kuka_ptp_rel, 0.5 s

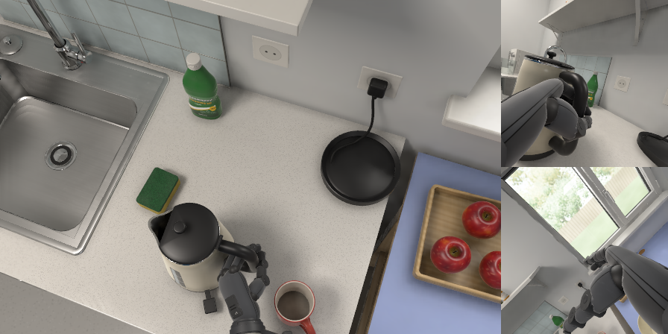R joints 68 35 -29 122 -107 59 -79, 438 -37 565, -11 98 -16, 99 10 -1, 96, tips 17 -13 122, 29 106 124, 6 107 125, -18 107 121. L joints -5 14 -15 110 -72 -92 133, 409 424 114, 68 57 -46, 41 -82 -40, 0, tips 19 -42 120, 24 -57 122, 6 -53 121, -14 -58 121. Torso joints 505. Camera 348 193 1114, 12 38 -92, 91 -41 -5

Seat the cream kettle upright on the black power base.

R: PTP_REL {A1 0.10, A2 0.03, A3 0.06, A4 0.11, A5 0.03, A6 0.08, A7 0.14}
L: PTP_REL {A1 0.05, A2 3.74, A3 -0.17, A4 7.39, A5 0.73, A6 1.47, A7 -6.12}
L: SET_thumb({thumb_x -1.1, thumb_y -2.1, thumb_z -1.4})
